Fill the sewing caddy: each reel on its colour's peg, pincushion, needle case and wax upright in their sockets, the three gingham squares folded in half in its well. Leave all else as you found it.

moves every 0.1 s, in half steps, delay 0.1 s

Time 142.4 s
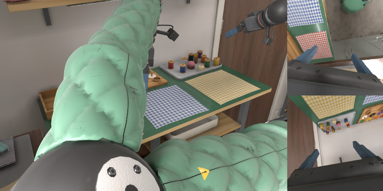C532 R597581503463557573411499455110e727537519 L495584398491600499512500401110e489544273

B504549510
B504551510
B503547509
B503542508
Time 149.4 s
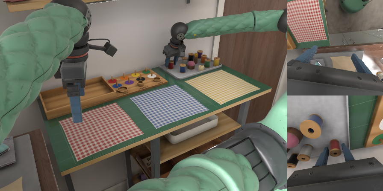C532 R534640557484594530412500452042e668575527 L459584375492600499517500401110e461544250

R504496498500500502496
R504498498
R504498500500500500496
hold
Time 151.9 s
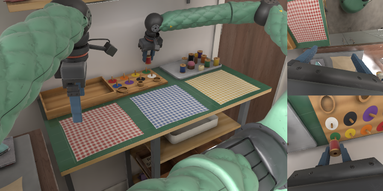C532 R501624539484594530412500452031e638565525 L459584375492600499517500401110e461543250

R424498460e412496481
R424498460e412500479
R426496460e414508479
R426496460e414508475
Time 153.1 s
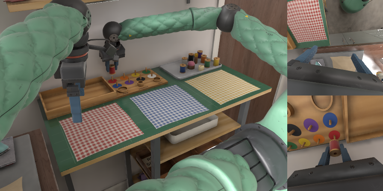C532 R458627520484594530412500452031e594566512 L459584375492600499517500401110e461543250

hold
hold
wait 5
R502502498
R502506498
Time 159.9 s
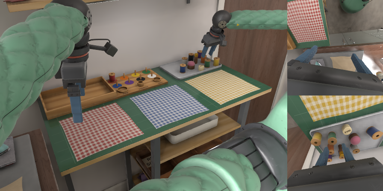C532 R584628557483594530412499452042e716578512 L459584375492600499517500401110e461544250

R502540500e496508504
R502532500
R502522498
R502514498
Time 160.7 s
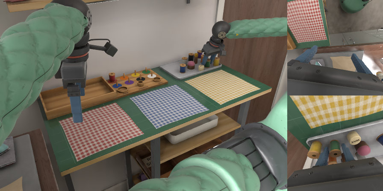C532 R584640557483594530412500452042e716581513 L459584375492600499517500401110e461544250

hold
hold
R502498498502500500496
hold
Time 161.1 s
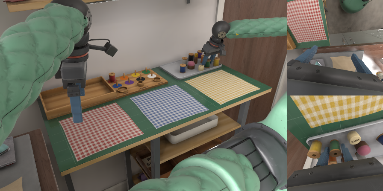C532 R584640558483594530412500452034e716581513 L459584375492600499517500401110e461544250

R502498500500500500496
hold
R502496498500500500496
hold
hold
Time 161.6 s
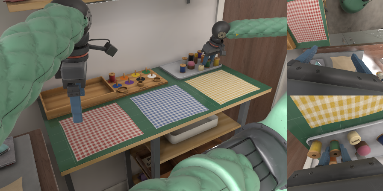C532 R584640557484594530412500452031e716581513 L459584375492600499517500401110e461544250

R502498500
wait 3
R502488498
R502474498
R502460498
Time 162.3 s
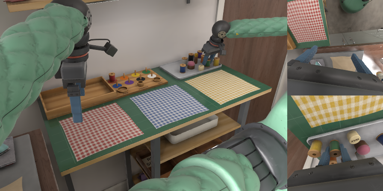C532 R584639558484594530412500452031e716581513 L459584375492600499517500401110e461544250

R502448498
R496436498
R488432495e480470504
R461452485e457466514
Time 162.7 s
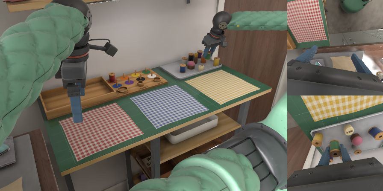C532 R584627557484594530412500452031e716578512 L459584375492600499517500401110e461544250

R432472478
R413490473
R407494472
R405496470500500502500e406480528
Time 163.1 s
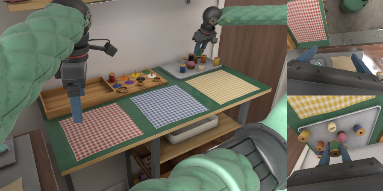C532 R568622553484594530412500452031e704572517 L459584375492600499517500401110e461544250

R407496472e406480524
R408494475e401484522
R406496480e399488520
R404496484e397490517
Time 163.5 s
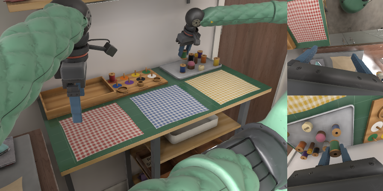C532 R547622548484594530412500452031e685567522 L459584375492600499517500401110e461544250

R403498488e395494513
R405498490e396496509
R405496488e396498507
R407494488e396500503
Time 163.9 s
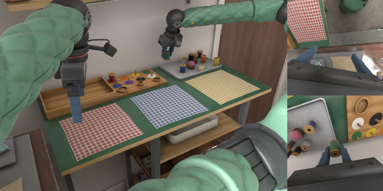C532 R525622546484594530412500452031e663565525 L459584375492600499517500401110e461544250

R407496490e398502498
R417498491e407504496
R429498492
R455508494
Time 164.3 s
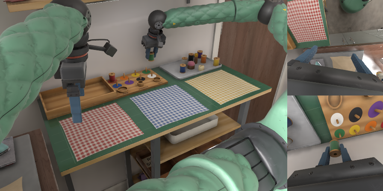C532 R505622544484594530412500452031e643564525 L459584375492600499517500401110e461543250

R478520496
R496522498
R502516498
R502508500
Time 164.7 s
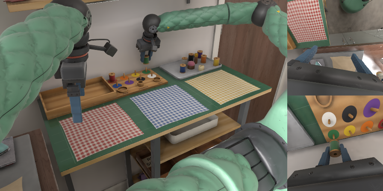C532 R500626543483594530412500452031e636566525 L459584375492600499517500401110e461543250

hold
hold
hold
hold
hold
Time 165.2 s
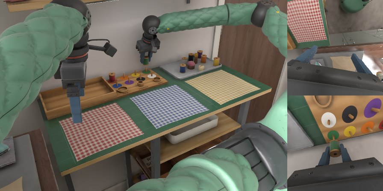C532 R500627543483594530412500452031e636566525 L459584375492600499517500401110e461543250

R504502498
R504506498
R504508498
R504508498
R502508498
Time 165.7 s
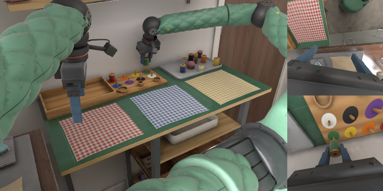C532 R500629543483594530412500452031e636567525 L459584375492600499517500401110e461543250

R502508498
R502508500
R504508500
R504508500
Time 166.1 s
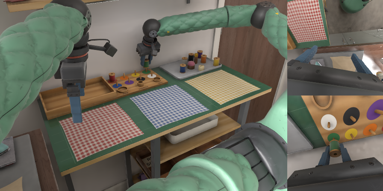C532 R500631543483594530412500452031e636568525 L459584375492600499517500401110e461543250

R504508500
R502510498
R502508498
R504508498
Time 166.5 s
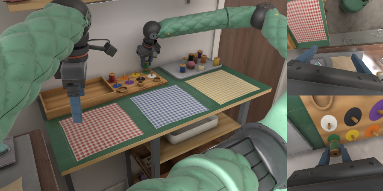C532 R500633543483594530412500452031e636569526 L459584375492600499517500401110e461543250

R504508498
R504508498
R504510498498502500500
R504510498
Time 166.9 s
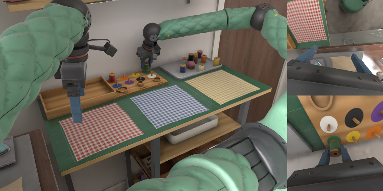C532 R500636543483594531412500452031e636570526 L459584375492600499517500401110e461543250

R504510498
R502506498
hold
hold
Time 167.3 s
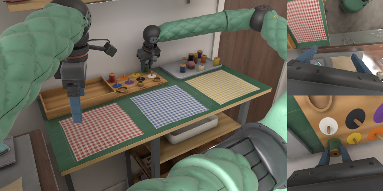C532 R500638543483594530412499453031e635572526 L459584375492600499517500401110e461543250

R504496498500500500511
hold
hold
hold
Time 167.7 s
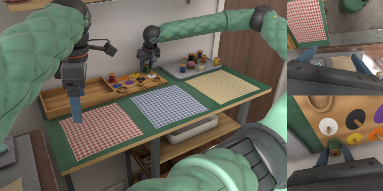C532 R500638543484594530412500453042e635572526 L459584375492600499517500401110e461543250

hold
hold
R502484500
R502470500
R504452500e491478493
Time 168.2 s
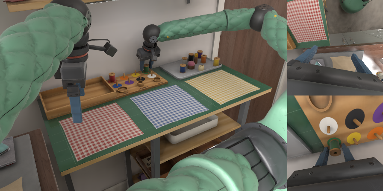C532 R500636543484594530412500453042e635571526 L459584375492600499517500401110e461543250

R510444501
R533444505
R559456509
R584476517
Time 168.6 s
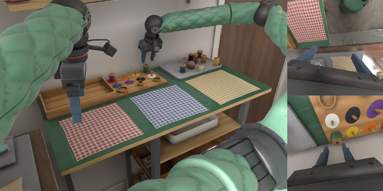C532 R505626544484594530412500453042e639566525 L459584375492600499517500401110e461544250

R596490520
R604496522
R604498520500500500503e588510501
R604498520e590508497
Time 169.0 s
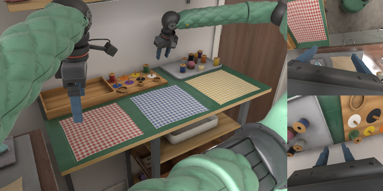C532 R525624548483594530412499453042e658566526 L459584375492600499517500401110e461543250

R600498518e586510493
R604498522e590516491
R604498522e587516487
R602498522e589514483
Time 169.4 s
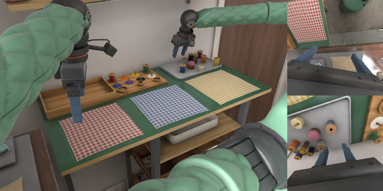C532 R547624552483594530412499453045e679568524 L459584375492600499517500401110e461544250

R602498520
R604498520
R604498520
R602498520500498498500
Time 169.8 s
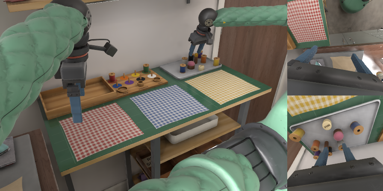C532 R569624556483594530412499453045e700572518 L459584375492600499517500401110e461544250

R600498520e578522470
R598500520e577518466
R588504517
R565518513
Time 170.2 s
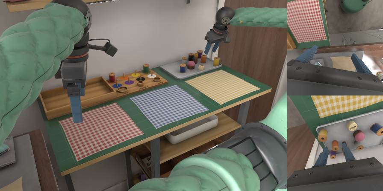C532 R590624560483594530412500452045e719577511 L459584375492600499517500401110e461544250

R539532507
R518544503
R508546501
R502540500
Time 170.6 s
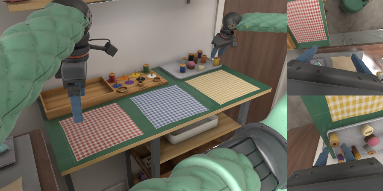C532 R598633562484594530412500452045e727582507 L459584375492600499517500401110e460544250

R502532498
R502522498
R502514498
Re496496502
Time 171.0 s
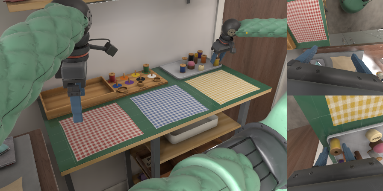C532 R598639562484594530412500452045e727585507 L459584375492600499517500401110e461544250

hold
hold
hold
R500498498500500500496
hold
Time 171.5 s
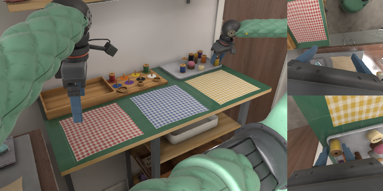C532 R598640562484594530412500452045e727584507 L459584375492600499517500401110e461544250

R502498500500500500496
hold
R502496498500500502496
hold
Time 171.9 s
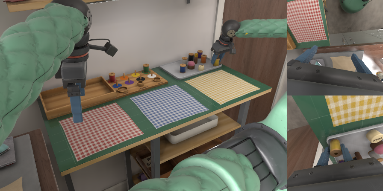C532 R598640562484594530412500452036e727584507 L459584375492600499517500401110e461544250

R502498498500500500496
hold
R500498500500500500496
hold
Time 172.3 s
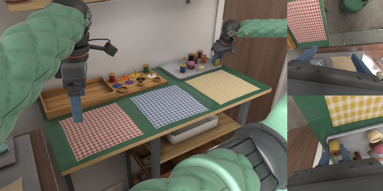C532 R598640562483594530412500452032e727584507 L459584375492600499517500401110e461544250

R502498498
hold
hold
hold
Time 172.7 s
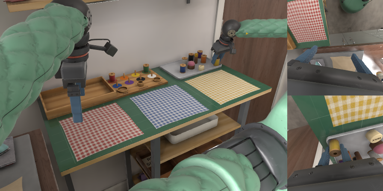C532 R598640562483594530412500452031e727584507 L459584375492600499517500401110e461544250

hold
hold
R500498498
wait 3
R500488500
R500476500
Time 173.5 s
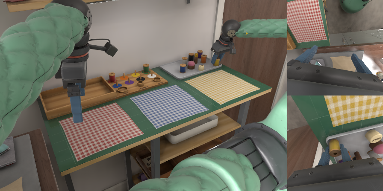C532 R598640562483594530412500452031e727584507 L459584375492600499517500401110e461544250

R502460498
R502448498
R496438496
R485434493e479470508
